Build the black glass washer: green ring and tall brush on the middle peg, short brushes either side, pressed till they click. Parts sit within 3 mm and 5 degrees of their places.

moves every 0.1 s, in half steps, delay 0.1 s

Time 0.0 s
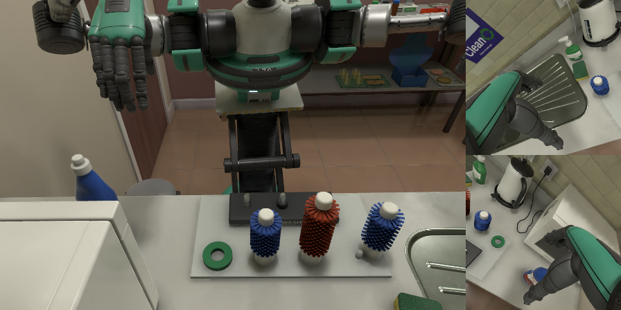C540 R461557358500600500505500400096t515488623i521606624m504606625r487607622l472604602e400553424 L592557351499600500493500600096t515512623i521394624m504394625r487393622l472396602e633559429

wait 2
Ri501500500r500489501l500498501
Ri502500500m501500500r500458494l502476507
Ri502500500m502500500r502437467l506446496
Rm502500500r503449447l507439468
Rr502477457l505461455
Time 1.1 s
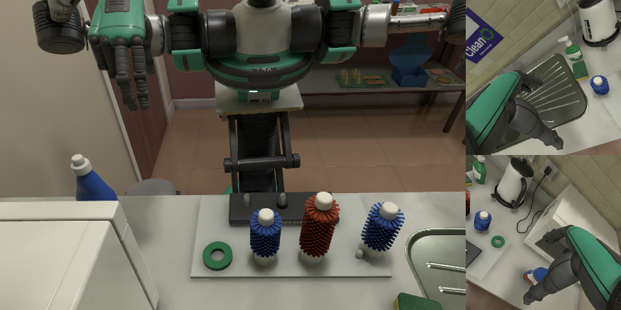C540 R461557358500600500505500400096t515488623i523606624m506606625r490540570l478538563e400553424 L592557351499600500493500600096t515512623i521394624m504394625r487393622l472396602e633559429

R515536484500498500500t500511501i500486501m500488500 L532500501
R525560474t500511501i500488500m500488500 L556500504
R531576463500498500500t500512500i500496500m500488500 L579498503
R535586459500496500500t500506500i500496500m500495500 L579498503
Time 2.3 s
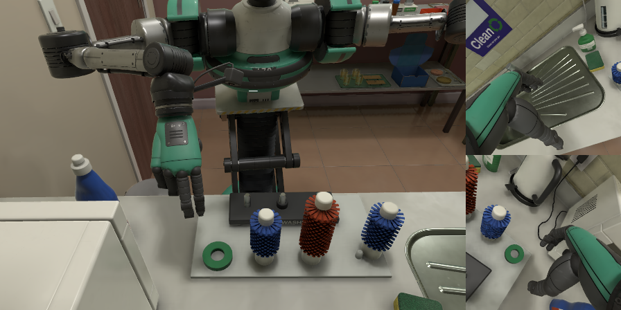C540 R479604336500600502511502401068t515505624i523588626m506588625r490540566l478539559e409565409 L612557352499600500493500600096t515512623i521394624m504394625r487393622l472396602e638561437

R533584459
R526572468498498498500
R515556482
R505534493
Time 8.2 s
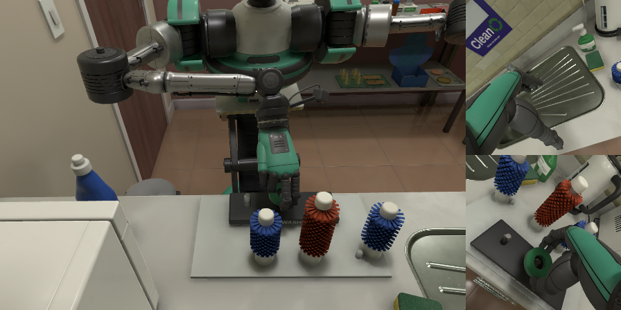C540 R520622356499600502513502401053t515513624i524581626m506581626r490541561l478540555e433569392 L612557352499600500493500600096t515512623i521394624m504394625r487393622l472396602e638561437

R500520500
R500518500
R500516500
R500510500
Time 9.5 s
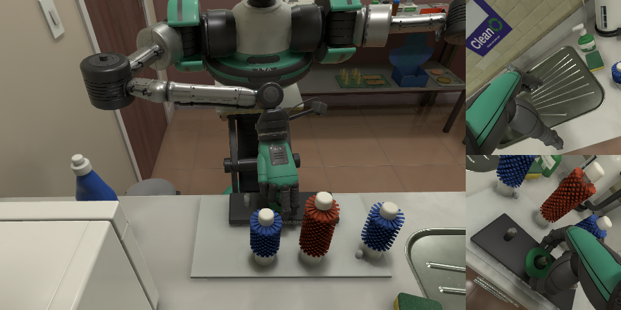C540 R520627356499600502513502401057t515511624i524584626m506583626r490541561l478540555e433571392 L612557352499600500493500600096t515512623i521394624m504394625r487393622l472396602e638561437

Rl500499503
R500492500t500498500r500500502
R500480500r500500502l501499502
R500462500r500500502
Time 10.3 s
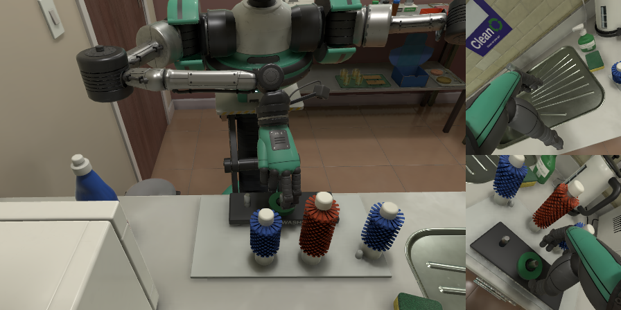C540 R520613356499600502513502401063t515508624i524586626m506586626r490540565l479539559e432563393 L612557352499600500493500600096t515512623i521394624m504394625r487393622l472396602e638561437

R502390498
R507398485498500500500t500506501i500496500m500494500
R515414462t500512501i500490500m500489500
R525438437t500512500i500489500m500488500
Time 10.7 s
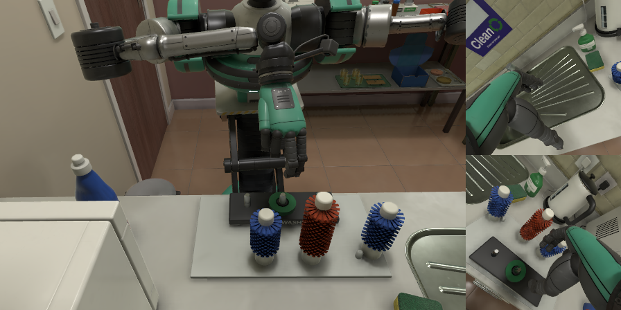C540 R521591354500600501513501401058t515511625i524584626m506583626r490540566l479539560e436554393 L612557352499600500493500600096t515512623i521394624m504394625r487393622l472396602e638561436

R535466415t500509500i500494500m500494500
R539490405t500503500i500494500m500496500
R536500409t500501499i500497499m500497499
R527508427498500498500t500510498i500492499m500493498r500501498l500500498
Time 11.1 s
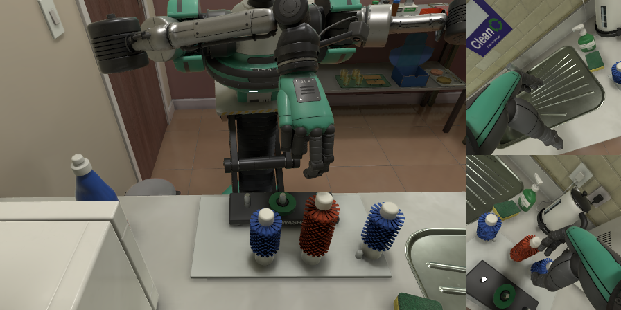C540 R528584336499600502513502401038t515521625i524574626m506573626r490540566l479539560e449553390 L612557352499600500493500600096t515512623i521394624m504394625r487393622l472396602e638562436

R516520456t500501500i500499500m500499500r500500501l501500500
R508522479r500500501
Rl500500501
hold
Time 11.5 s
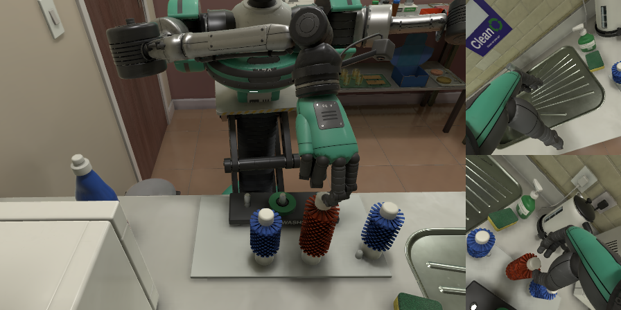C540 R531588328500600501513501401033t515523625i524571625m506571625r490540566l479539560e453555389 L612557352499600500493500600096t515512623i521394624m504394625r487393622l472396602e638561436

hold
hold
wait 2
R500502500
hold
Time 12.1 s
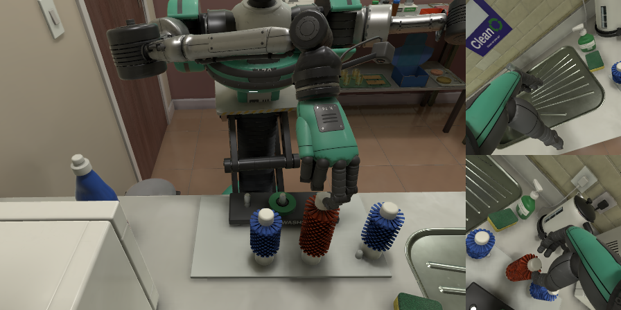C540 R531588328500600501513501401035t515522625i524572625m506572625r490540566l478539560e452555389 L612557352499600500493500600096t515512623i521394624m504394625r487393622l472396602e638561436

hold
hold
R498508500
R496516497
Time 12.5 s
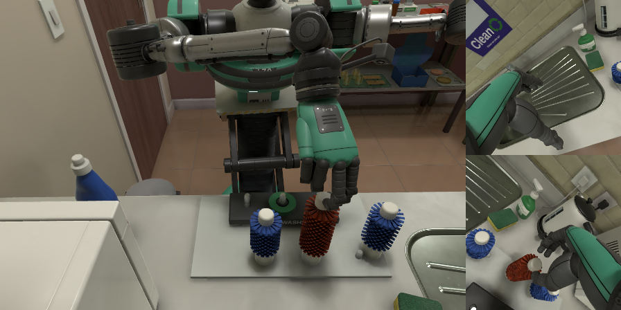C540 R531589328500600501513501401035t515522625i524572625m506572625r490540566l478539560e452555389 L612557352499600500493500600096t515512623i521394624m504394625r487393622l472396602e638561436

R496520497
R498520500t500503500i500497500m500497500
R500520502t500506499m500498499r500500499l500500499
R500518502t500502500i500498500m500498500r499500500l501500500
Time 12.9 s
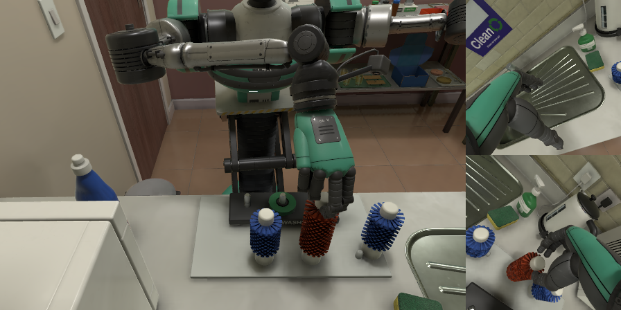C540 R531593327500600501513501401030t515525625i524569626m506570625r490540566l478539560e451557389 L612557352499600500493500600096t515512623i521394624m504394625r487393622l472396602e638562436

R500510500r499500500
Rr500500501
R500500500
Rt500503500i500497500m500497500
Rt500506500i500495500m500495500
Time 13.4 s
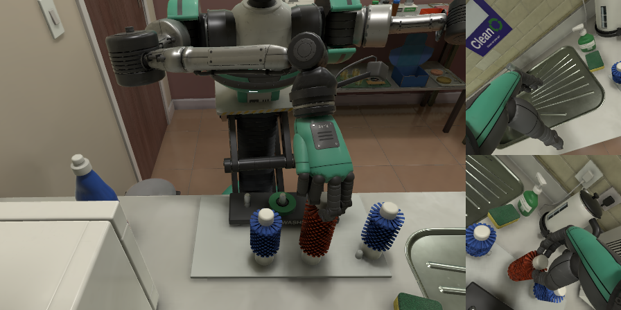C540 R531595327500600501513501401029t515525625i524569625m506569625r490540566l479539560e451558389 L612557352499600500493500600096t515512623i521394624m504394625r487393622l472396602e638561436

Ri500495500m500495500
Rt500506500i500494500m500495500
Rt500502499i500499499m500499499
Rt500506498i500497499m500498499r500500498l500500499
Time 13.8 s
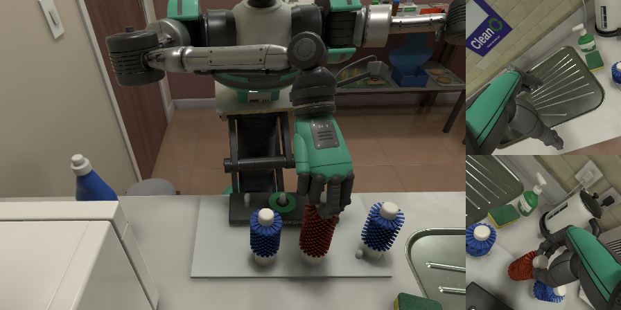C540 R531594327500600501513501401021t515529625i524564626m506564626r490540566l479539560e451558389 L612557352499600500493500600096t515512623i521394624m504394625r487393622l472396602e638561436

Rt500507498m500498499r500500497l500500497
Rm500497499
Ri499497499r500500497l501500497
Rt501506499r500500497l501501497
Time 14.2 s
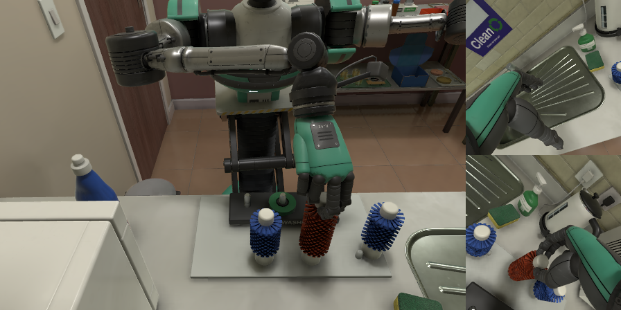C540 R531595327500600501513501401020t515529624i524564625m506564625r490540563l479539557e451558389 L612557352499600500493500600096t515512623i521394624m504394625r487393622l472396602e638561436

hold
R500498500
R500486500r500501498l500501499
R500474500
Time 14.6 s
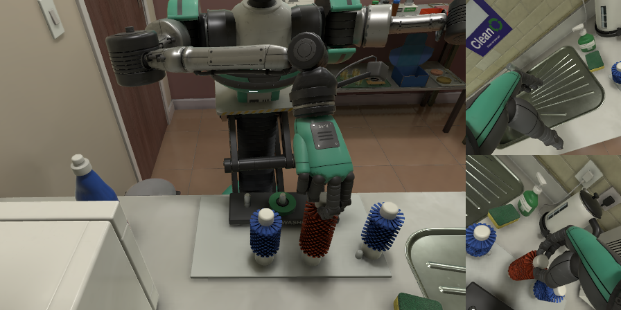C540 R531594327500600501513501401020t515530625i524564625m506564625r490540561l479540554e451557389 L612557352499600500493500600096t515512623i521394624m504394625r487393622l472396602e638562436

R500466502
R499460504
R499446506
R496436513
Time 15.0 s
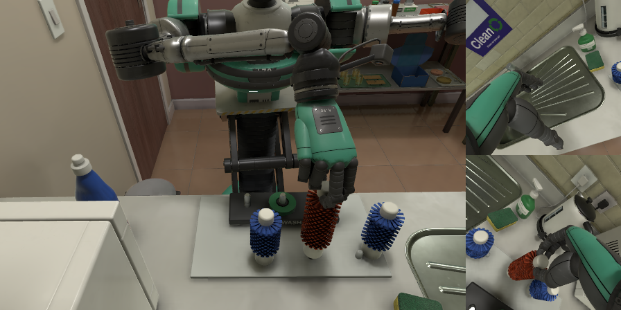C540 R531585328500600501513501401020t515530625i524564625m506564625r490541560l479541554e452554389 L612557352499600500493500600096t515512623i521394624m504394625r487393622l472396602e638561436

R485448538
R475464565
R465478583
R462484589
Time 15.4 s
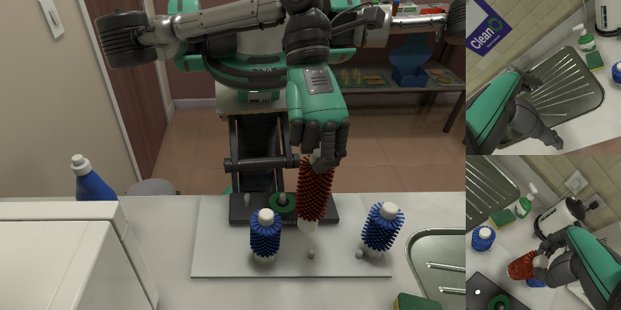C540 R526577339500600500513500401020t515530625i524564625m506564625r490541560l479541554e445550392 L612557352499600500493500600096t515512623i521394624m504394625r487393622l472396602e638561436

R468490582500500502500
R474492567
R484498544
R489502527
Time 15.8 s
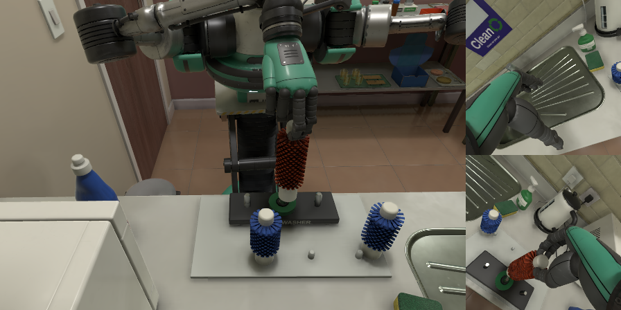C540 R521575353500600499513499401020t515530625i524564625m506564625r490541560l479541554e437549395 L612557352499600500493500600096t515512623i521394624m504394625r487393622l472396602e638561436

R493508515
R496510510
R499514504
R500512502
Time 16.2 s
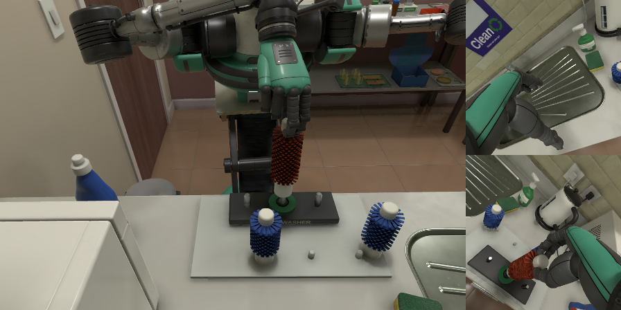C540 R520577356500600500513500401020t515530625i524564625m506564625r490541560l479541554e435549395 L612557352499600500493500600096t515512623i521394624m504394625r487393622l472396602e638561436

R500508502
hold
hold
hold
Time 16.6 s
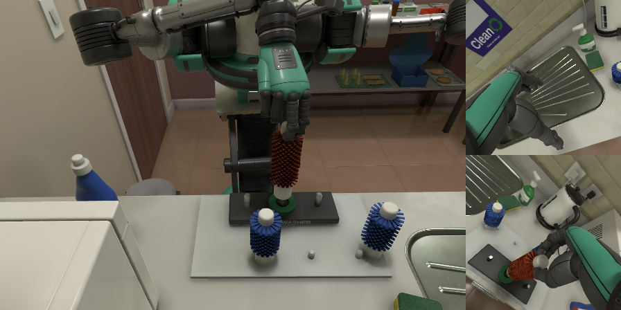C540 R520579356500600500513500401020t515530625i524564625m506564625r490541560l479541554e435550395 L612557352499600500493500600096t515512623i521394624m504394625r487393622l472396602e638561436

R500504502
R501510504
R501512504
R500512502
